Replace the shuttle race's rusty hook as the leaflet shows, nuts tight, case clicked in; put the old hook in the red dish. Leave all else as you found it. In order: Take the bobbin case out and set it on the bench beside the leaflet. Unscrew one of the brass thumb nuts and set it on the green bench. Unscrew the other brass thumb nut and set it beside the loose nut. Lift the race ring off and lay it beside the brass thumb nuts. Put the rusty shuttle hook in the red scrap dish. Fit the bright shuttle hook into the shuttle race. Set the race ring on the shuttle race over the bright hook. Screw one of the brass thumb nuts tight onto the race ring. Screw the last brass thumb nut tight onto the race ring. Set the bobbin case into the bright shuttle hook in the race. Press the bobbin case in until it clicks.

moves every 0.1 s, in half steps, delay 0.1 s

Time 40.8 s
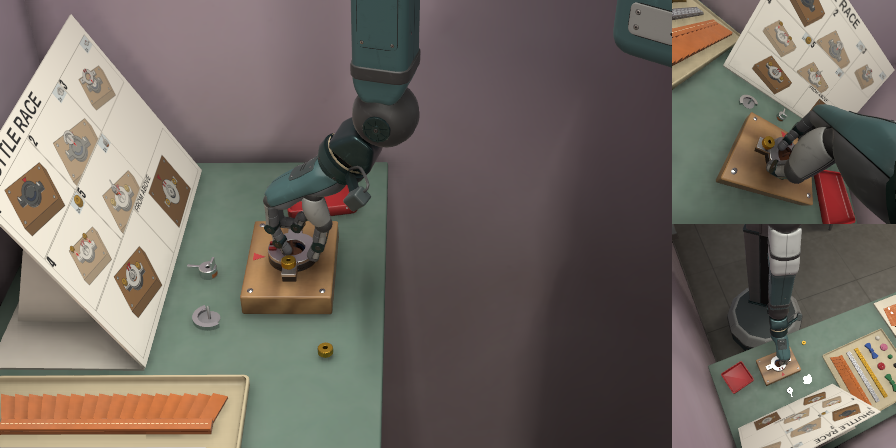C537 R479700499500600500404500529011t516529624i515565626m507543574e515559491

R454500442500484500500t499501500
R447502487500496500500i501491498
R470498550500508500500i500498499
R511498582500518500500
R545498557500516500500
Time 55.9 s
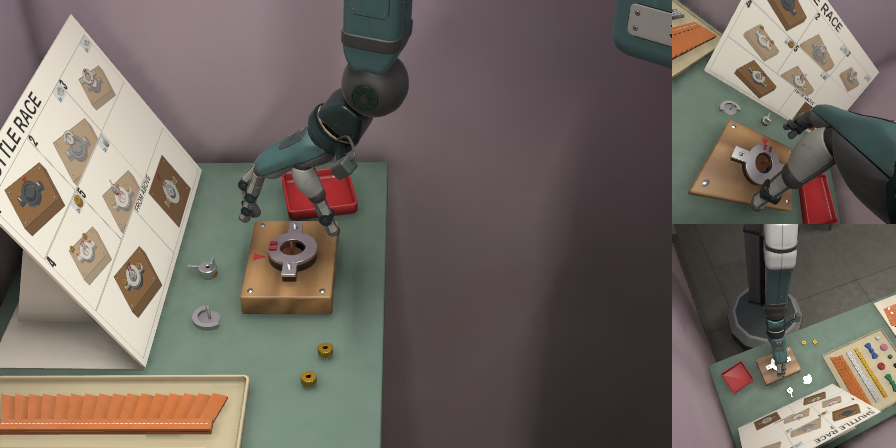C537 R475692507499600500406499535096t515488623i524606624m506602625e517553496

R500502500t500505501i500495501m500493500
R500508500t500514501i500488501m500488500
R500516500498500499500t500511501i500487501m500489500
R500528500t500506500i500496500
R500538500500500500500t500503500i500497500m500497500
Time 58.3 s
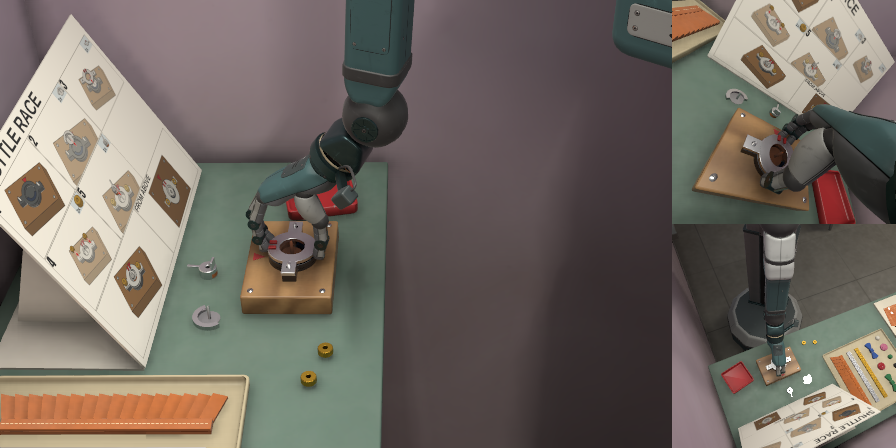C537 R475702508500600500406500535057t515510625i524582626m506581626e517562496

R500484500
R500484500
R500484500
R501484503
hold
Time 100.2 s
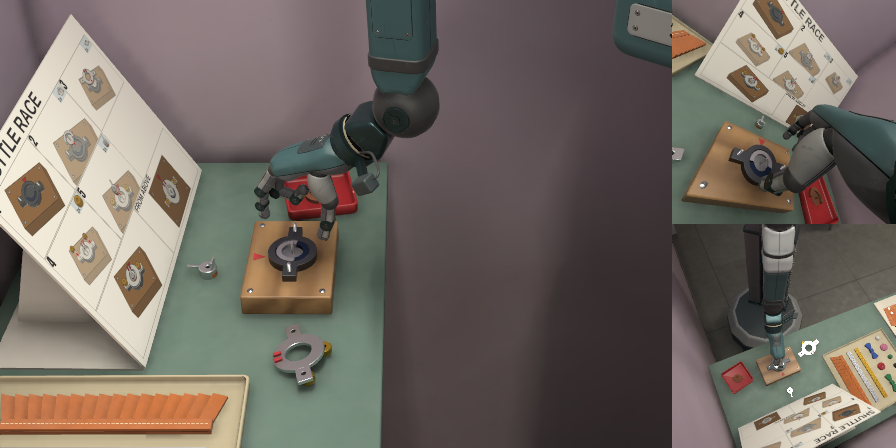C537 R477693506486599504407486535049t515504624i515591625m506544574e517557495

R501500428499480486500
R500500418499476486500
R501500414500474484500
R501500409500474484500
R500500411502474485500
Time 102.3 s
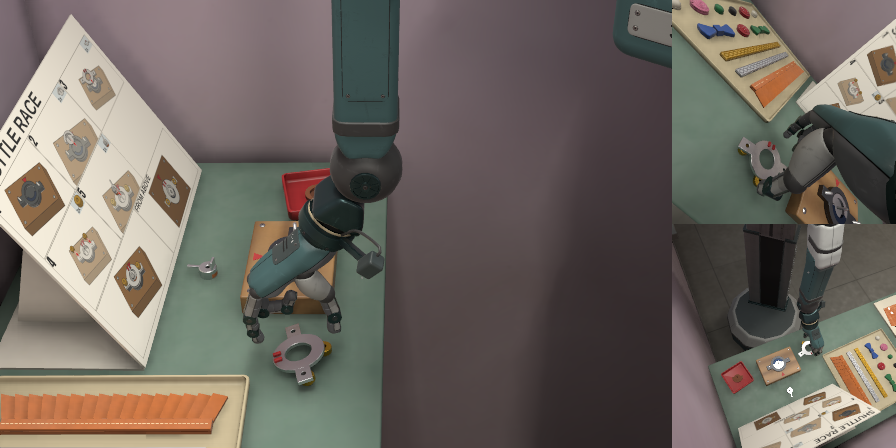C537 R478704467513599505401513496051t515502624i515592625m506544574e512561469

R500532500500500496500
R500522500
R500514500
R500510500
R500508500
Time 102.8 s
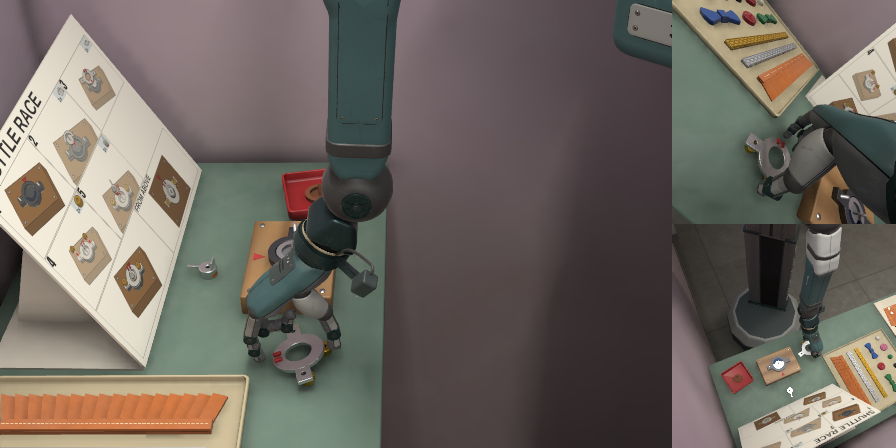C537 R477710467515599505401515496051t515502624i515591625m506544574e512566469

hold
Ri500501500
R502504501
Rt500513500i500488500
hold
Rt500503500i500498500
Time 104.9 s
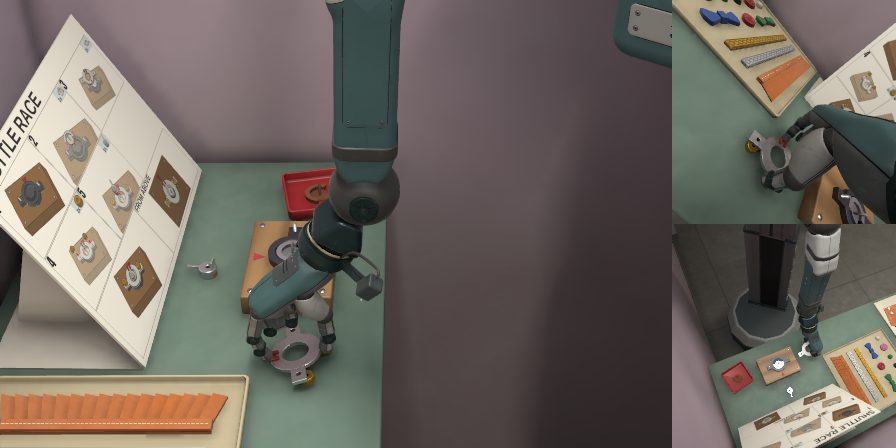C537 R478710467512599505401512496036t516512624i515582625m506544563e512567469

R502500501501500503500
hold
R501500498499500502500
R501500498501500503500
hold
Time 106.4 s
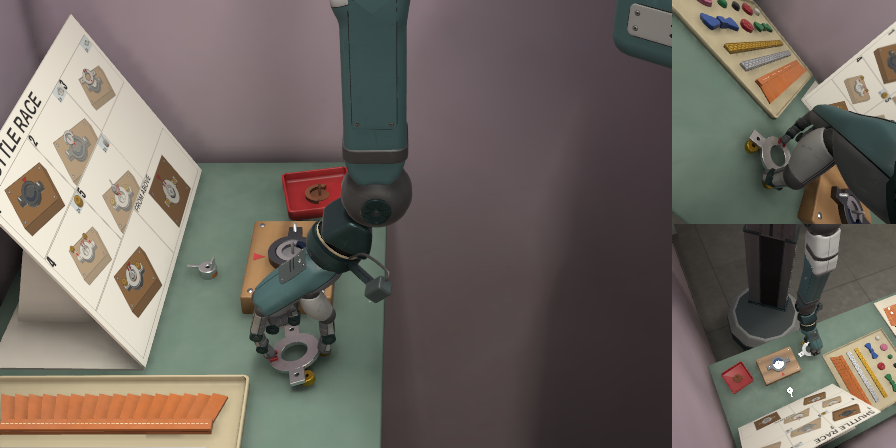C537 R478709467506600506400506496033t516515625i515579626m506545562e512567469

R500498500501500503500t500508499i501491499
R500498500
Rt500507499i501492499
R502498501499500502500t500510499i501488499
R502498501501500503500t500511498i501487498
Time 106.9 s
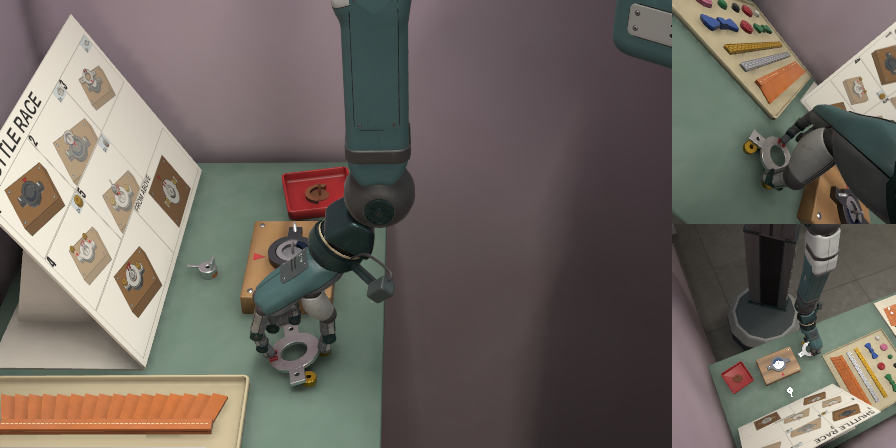C537 R478709467504600506400505496033t516514625i515579626m506545562e512567469

R500498500501500503500t500512498
R500498500
R500498500501500503500t500512499
hold
hold
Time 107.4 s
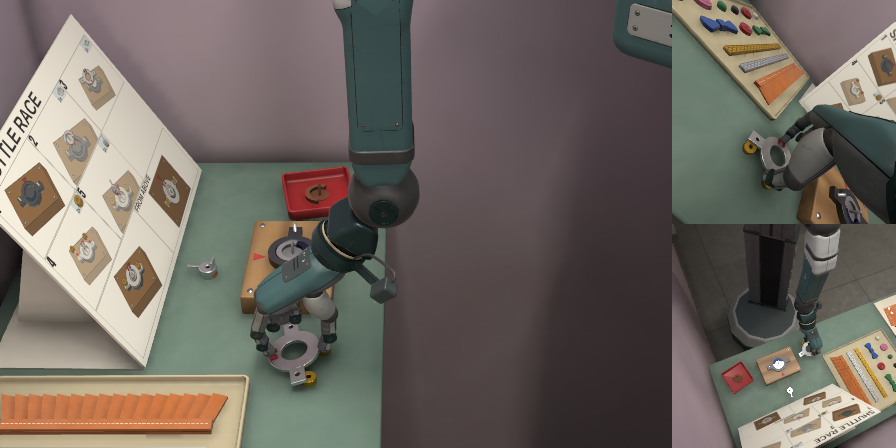C537 R478708467502600506400503495033t516514624i515579625m506545562e512567469

R500498500499500502500t500511499i501489499
hold
R502498501501500503500
R502498501501500503500t500510499
hold
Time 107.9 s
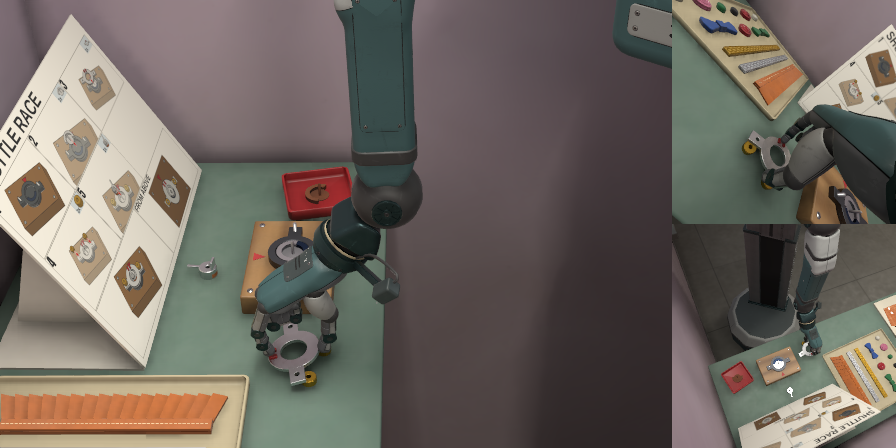C537 R478708467501600506400501495033t516515624i515579626m506545562e512567469

R500498500499500502500
R500498500501500503500i500489499
R502498501501500503500
R502498501
R502498501499500502500t500509499i501490499
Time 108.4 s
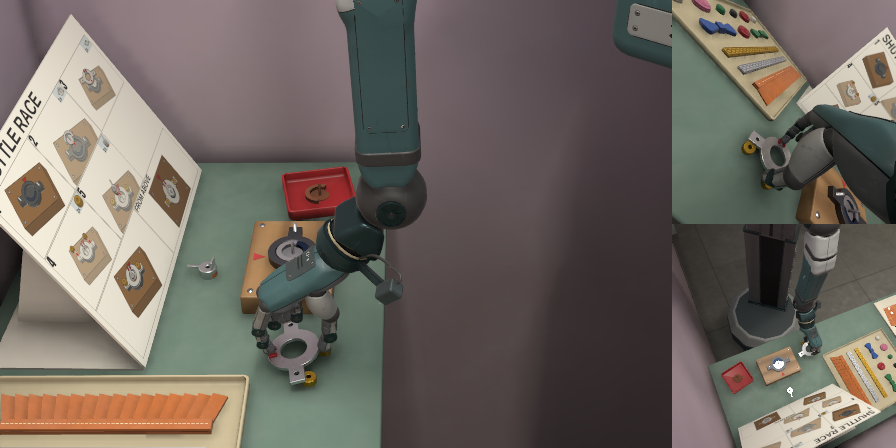C537 R478708467499600506400499495033t516515624i515579626m506545562e512567469

R500498500501500503500t500508499i501491499
R501498498t500507499i501492499m500500501
hold
R500498500
Rt499497500i500504500m500497509
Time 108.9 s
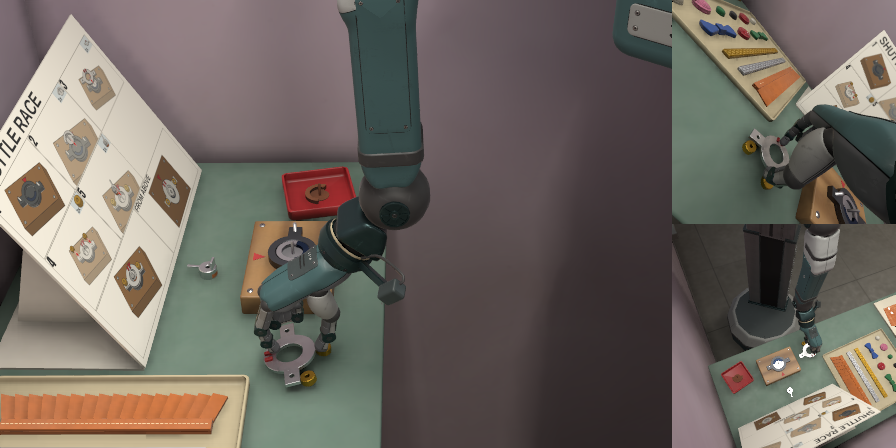C537 R478708467498600506400498495023t516520624i516572625m506545563e512567469

Rt499495501
Rm500498508
Rm500501505
Rm500502503
hold
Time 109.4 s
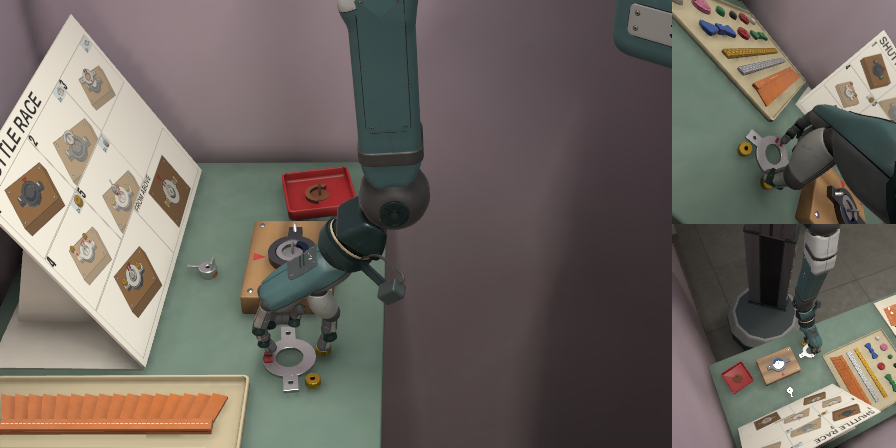C537 R478708467498600506400498495030t515515625i515578625m506543574e512567469

R500498500
R500490500
R502484501
R503482507500502504500
R506486513498506511500
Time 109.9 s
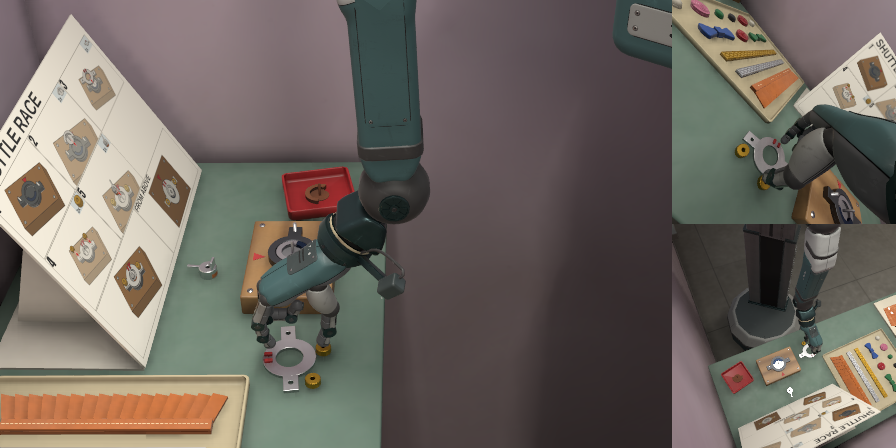C537 R478705468497600506400497496030t515515625i515578625m506544574e512565469

R506490520497510517500
R511496525496512521500
R512498531497514524500
R513498533496514526500
R510498530497512524500
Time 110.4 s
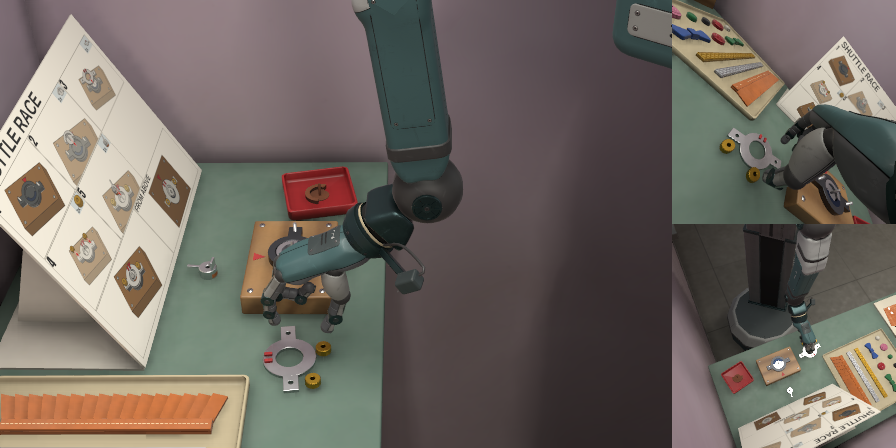C537 R480703474478598504403478507030t515515625i515578625m506544574e513570474

R509498524498510520500
R507498516499506513500
R504500512499504509500
hold
hold
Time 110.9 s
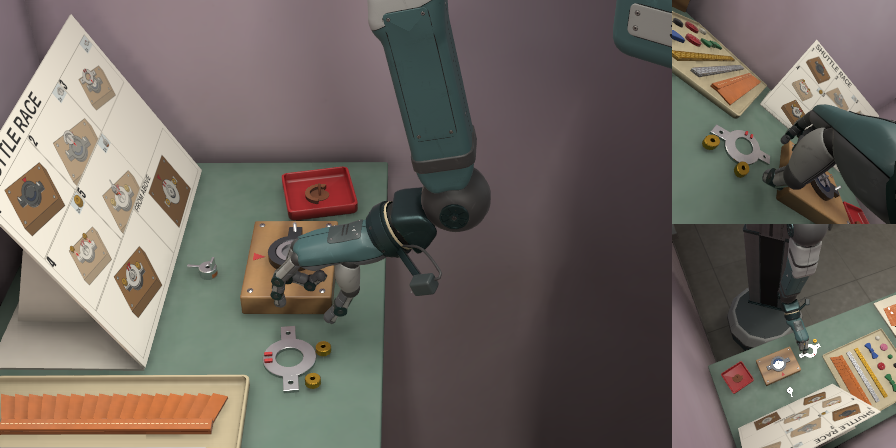C537 R481703478468595504406467513030t515515625i515578625m506544574e514575477

hold
Ri500501500
Rt516507500i500512500m500500505
Rt542528493i503533495m498511532
Rt553551477i506548485m497554551
Rt537566460i509550474m498598529
Rt505565455i508529482m500598495
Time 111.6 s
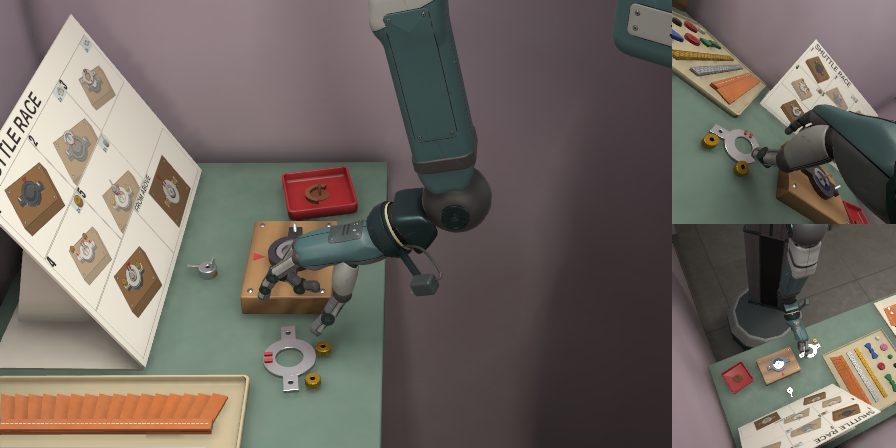C537 R481703478468595505406467513030t564548614i519617617m503570620e514575477

Rt487544467i506514489
Rt489519487i503507494m501514491
Rt494502501i498495506m500493506
Rt496486511i491464523m499452521
Rt487472514i491431528m500411499
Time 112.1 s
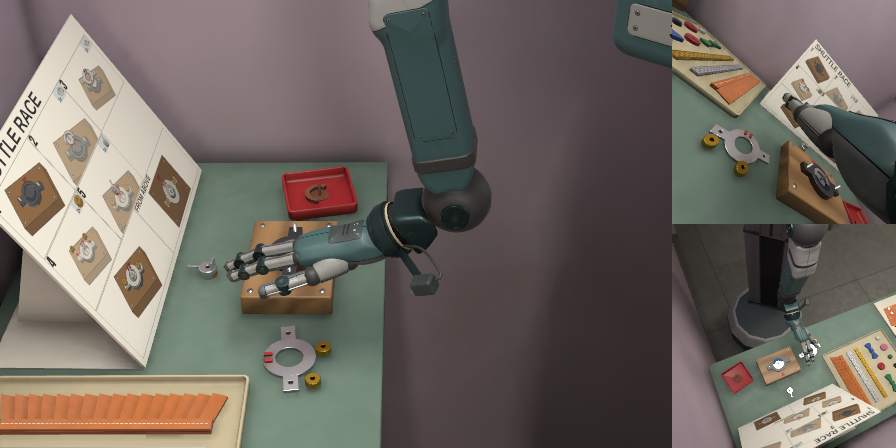C537 R481703478468595505406467513025t560600577i525637604m504643612e514575477

Rt475459508i495422516m502411467
Rt467458496i499440502m503443452
Rt476469492i500469496
Rt486481496m501496488
Rt494494498m500499494
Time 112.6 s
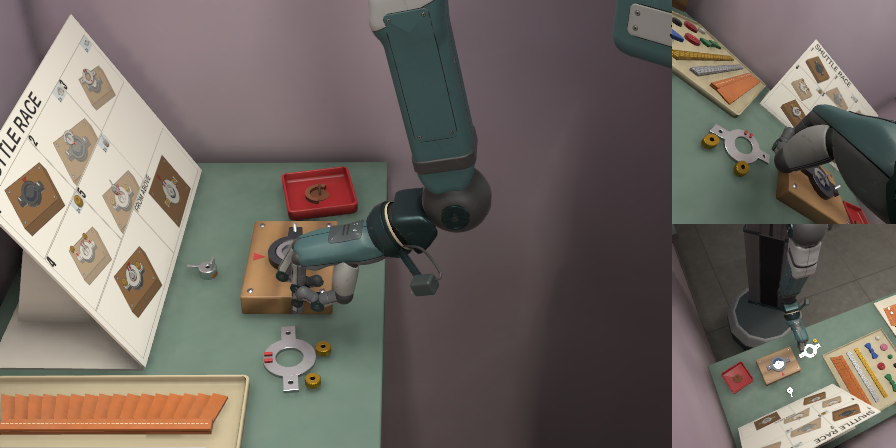C537 R481703478468595505406467513000t527549583i516552626m506544579e514575477

R500500500t498498498i501497499
R500510500t498498499i500498499
R500520500t498498499
R500534500t498499499
R500542500i500498500
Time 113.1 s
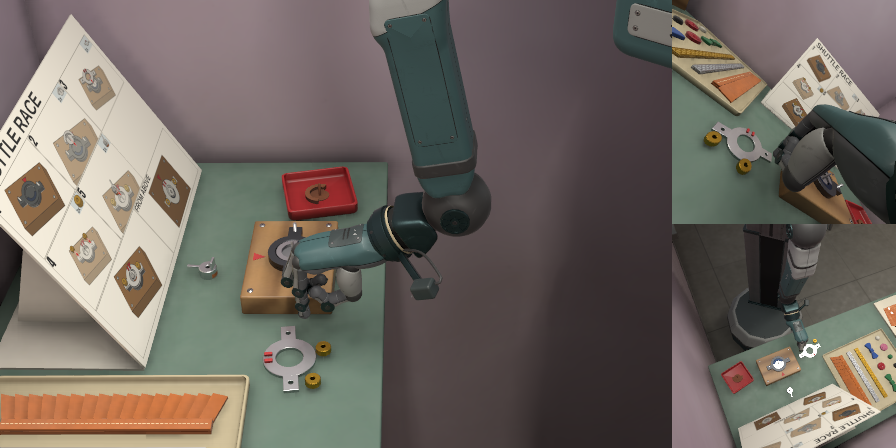C537 R481706478468595504406467512000t522544581i517548624m506544575e515578477

R500536500
R500522500
R497508498i500501500
R494502494
R492502493500498500500
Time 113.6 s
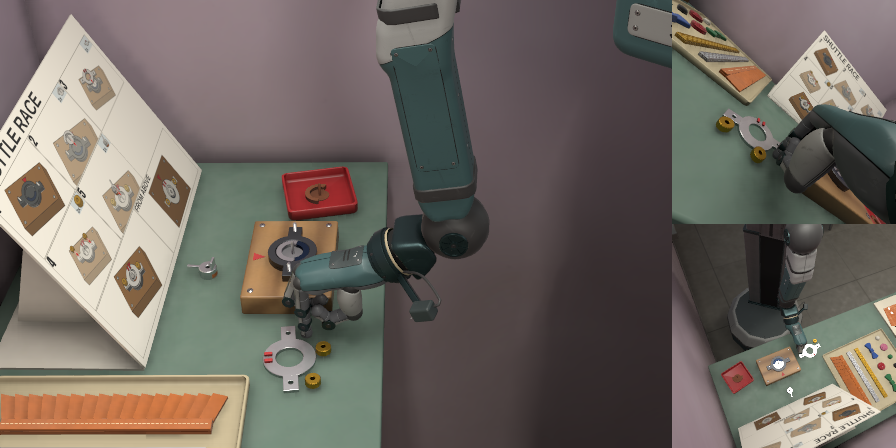C537 R480712478468595504406467512000t521544580i517547624m506544575e517584476

R492502490i499503501
R490502489500498500500i499504502
R490502489500498500500
R489500491500498500500
R489500491500498500500i500501500
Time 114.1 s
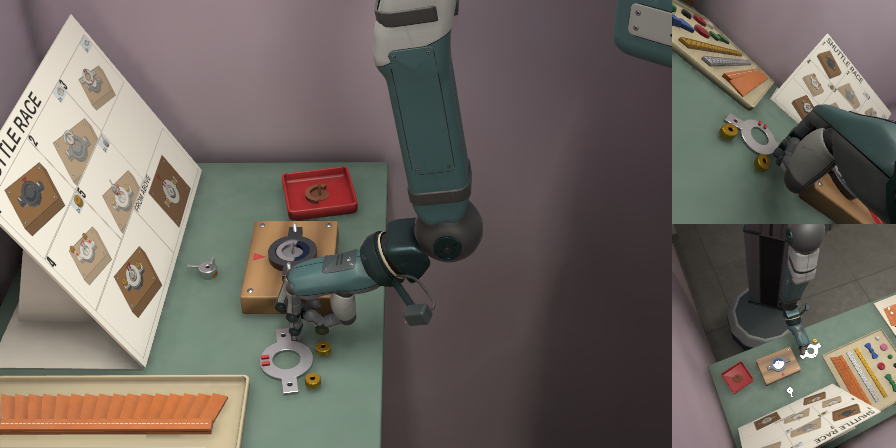C537 R478712475467594503406467511000t521544580i517550625m506544575e517583475

R491500492500498500500i500498499
R494500491500498500500
Ri500497499
hold
R502498501i500497499
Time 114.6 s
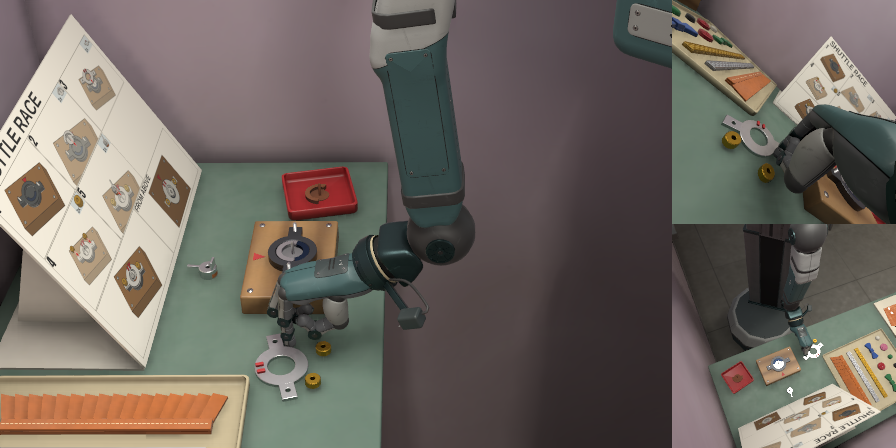C537 R476712474467594503406467509000t521544580i517549624m506544575e517583474

R502492504
R502482504
R503474502i500499500
R503466499499500497500
R502462497500498496500i500501501
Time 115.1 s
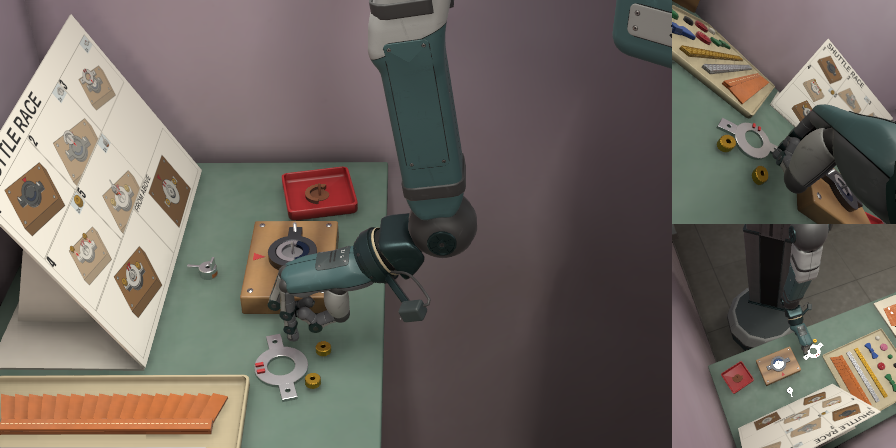C537 R477708474468595503406468509000t521544580i517546624m506544575e515578474

R502472489500496488500
R504486481499496483500
R503490476496494479500
R503492472498494476500
R504492474499494478500
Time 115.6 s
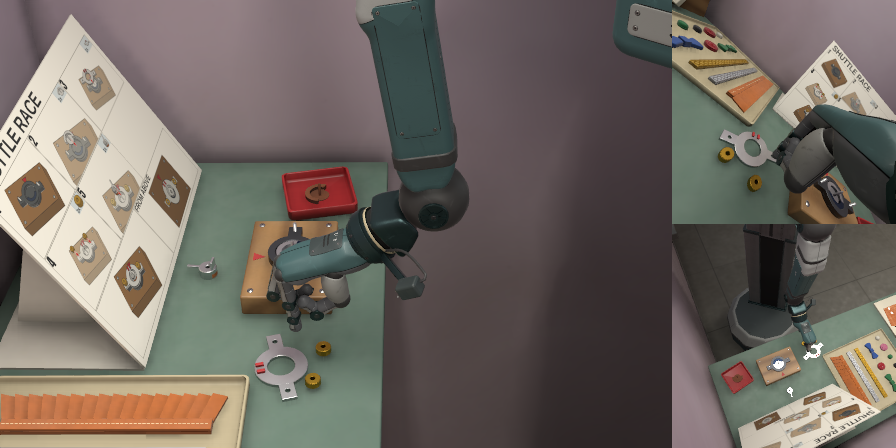C537 R478702470480598501402480506000t521544580i518546624m506544575e512567471

R504494479500494481500
R502496485498496487500
R501496491500498493500
hold
R501500498499500497500
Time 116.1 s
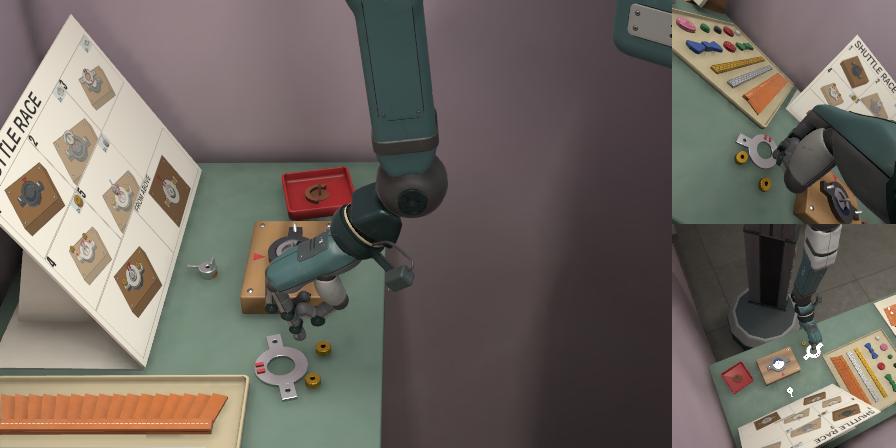C537 R479701466492600500400492503000t521544580i518546624m506544575e512563469

hold
hold
Ri499502501
Rt500500507i499510503
Rt498492529i497526505
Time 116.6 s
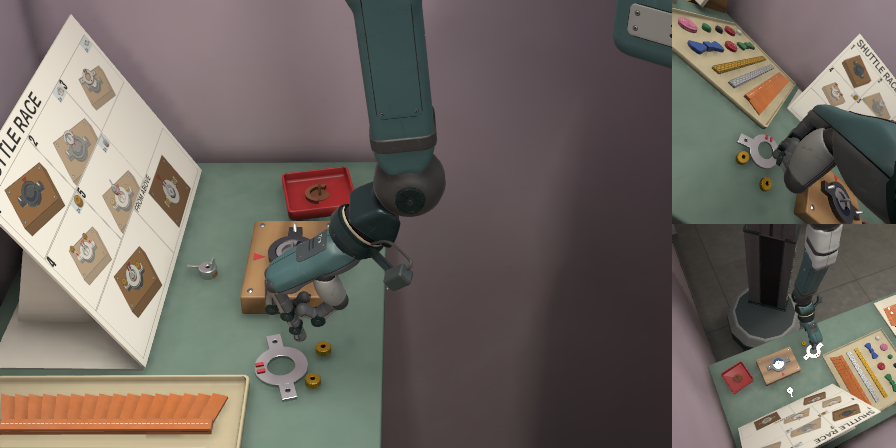C537 R480701466493600500400493503000t521544581i517549625m506544575e512563468

Rt496468543i498545502
Rt495449535i499543499
Rt496454517i500535495
Rt498471501
Rt499488498i500510497
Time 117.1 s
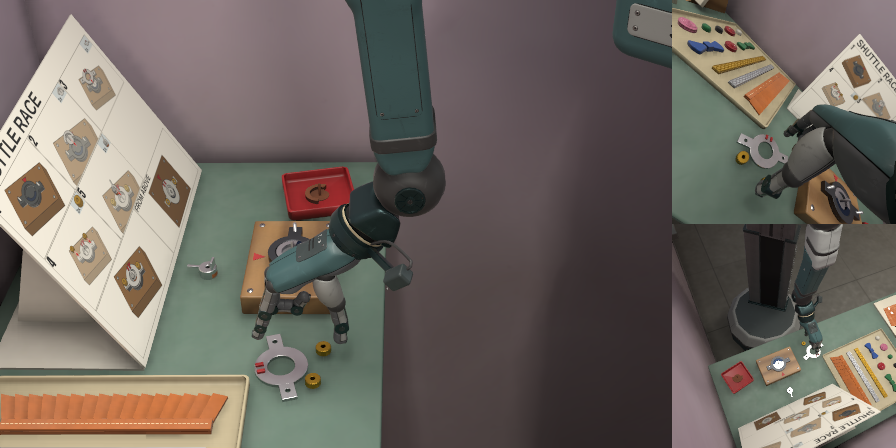C537 R480701466493600500400493503065t515493625i515602625m506544575e512563468

Rt500494499
Rt500497499
Rt500506501i500494501
R498498499t500514502i500488502
R498498496500498496500t500514501i500487501
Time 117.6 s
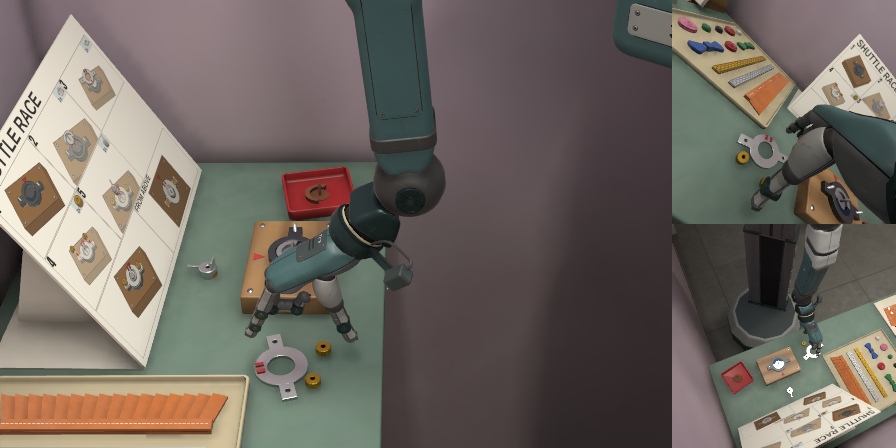C537 R479701466493600500400493503063t515493624i515597626m506544575e512563468

R496500495500498493500i500493499
R496502495501498491500t500505500
R496504495500498493500i500494489
R498508496t500500497i501489482
R501510498499500497500t500504494i501490484
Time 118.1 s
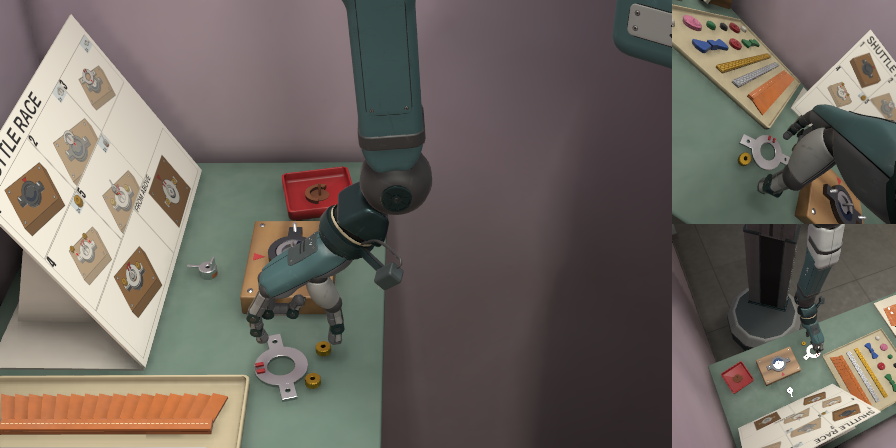C537 R479702464499600500400499501044t515504624i515582617m506544575e512562468

R500510500t500510487i501491491
R500510500t500511484i501490498
R500512500t501510486i501490499
R500512500t501509493i501494500
R500512500t501509498i500497500
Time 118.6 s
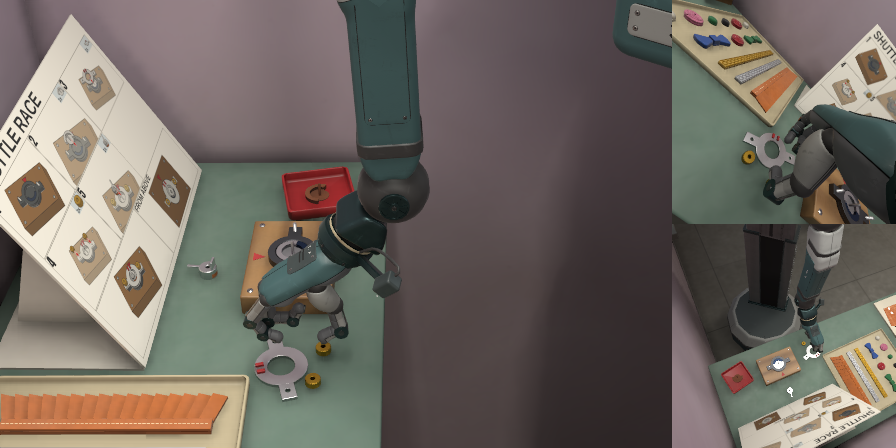C537 R479705464500600500400500501023t516518607i517568608m506544575e512565467

R500510500t500504500i500499500
R502510501
R502510501t500502500
R500512500t501503500
R500510500t500501499i500497499m500500499
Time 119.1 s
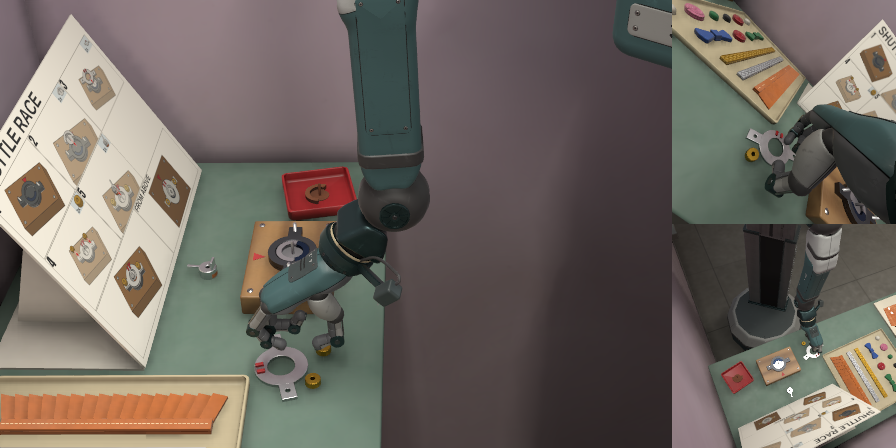C537 R479708464500600500400500501016t517525607i517567608m506544575e512568467

R500510500t500502500i500499500
R500510500t500503499i500497499
R500510500t501502500i500501500
Rm500500501
hold
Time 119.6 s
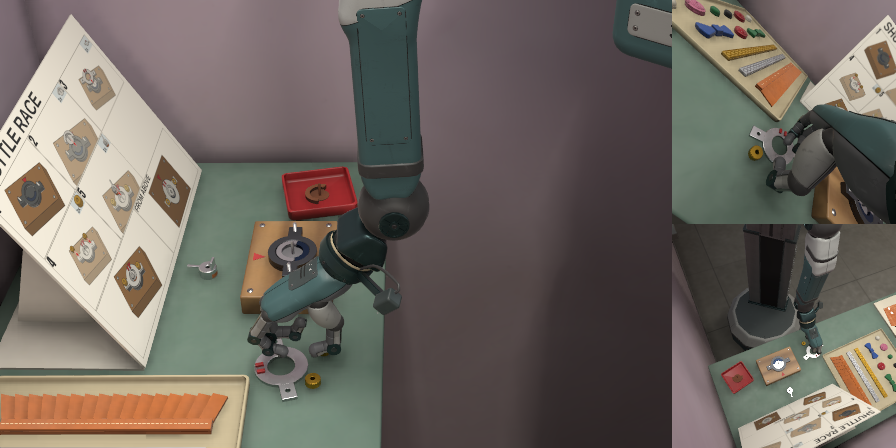C537 R479711464500600500400500501013t518527606i517566608m506543574e513570467

Rt500499500
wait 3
R500506500
R500510500
R502514501
R502516501
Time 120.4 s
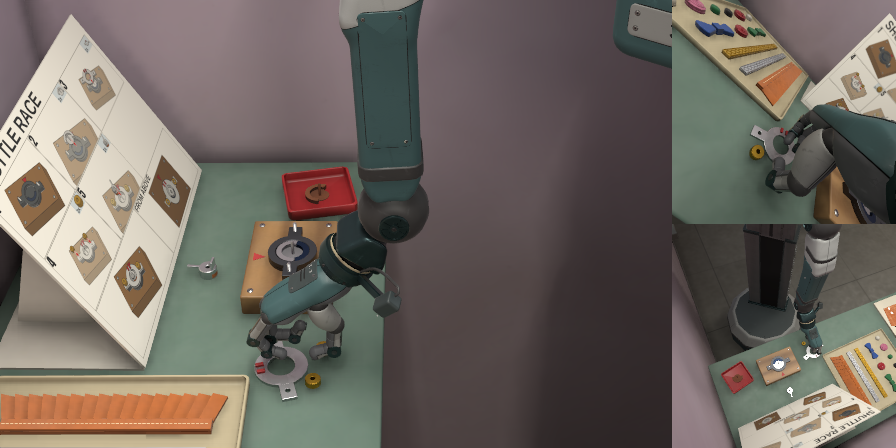C537 R479712464500600500400500501014t518527606i517567608m506543575e513572467

R500516500
R500514500
R500514500
R500512500
R500508500
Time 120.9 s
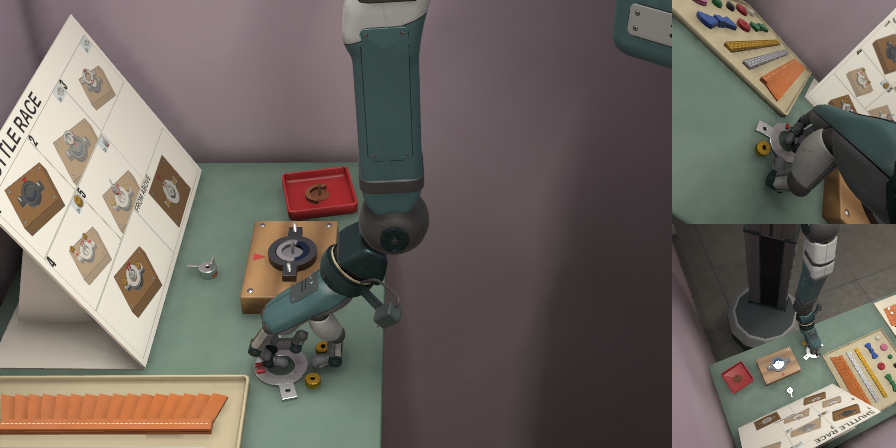C537 R479716464500600500400500501014t518527606i517567607m506543575e514576467

hold
hold
Rt500505500i500496501
hold
Ri500496501
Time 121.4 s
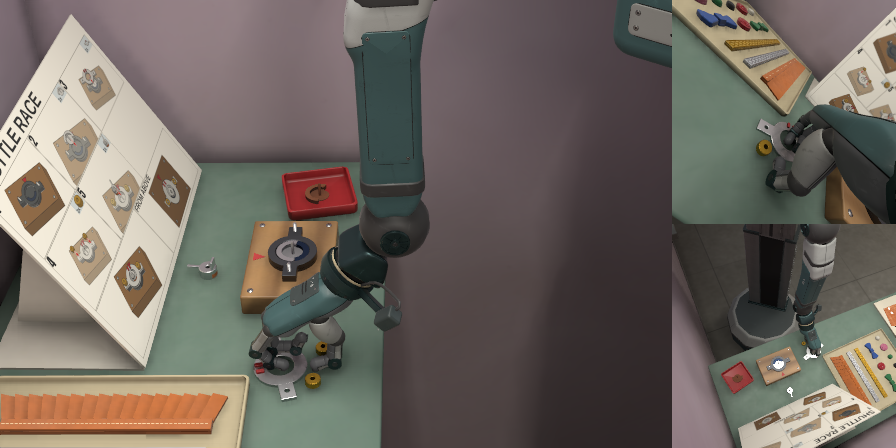C537 R478716464500600500400500501010t517529606i518564607m506543574e514576467

Ri500496500
Rt500499500i501496500
Rt500497500i501496500
Ri501496501
Ri500496501
Ri500496501
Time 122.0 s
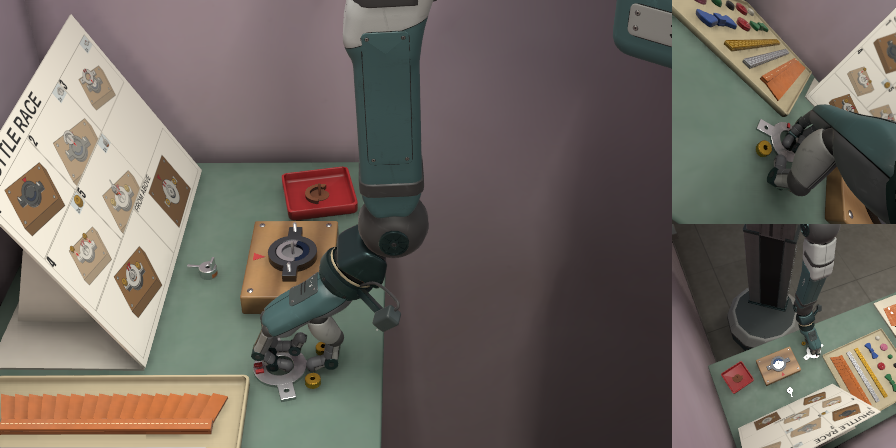C537 R478716464499600500400499502008t517529606i519559607m506543574e514576467

R504504500i500496500
Rt500502500i500499500m500500499
Rt501506498i501496498m500500497
Rt500504499i500498499
Rt500503499i500497499m500500497
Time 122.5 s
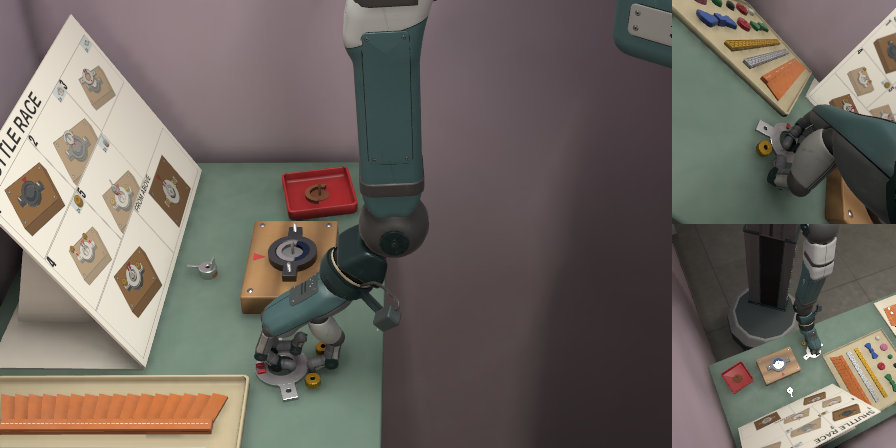C537 R479716464500600500400500502004t518531606i519557607m506544572e514576467

Rm500500497
R502500501t500502499m500500497
R502498501
R499494502
R499490502
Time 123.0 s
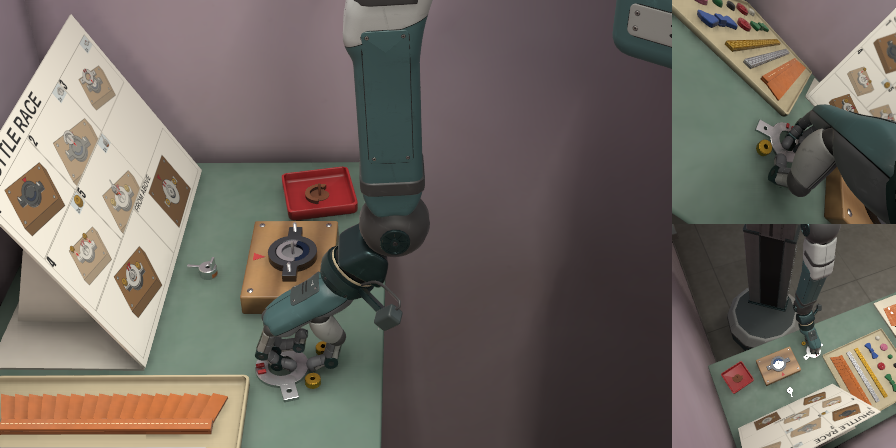C537 R479716464500600500400500501004t518532606i518557608m506544569e514575467

R500486500t500503498i501494497m500500499
R500484500
R500482500t500504498i501492496m500501498
R500482500
R500480500t500505497i502491495m500501498
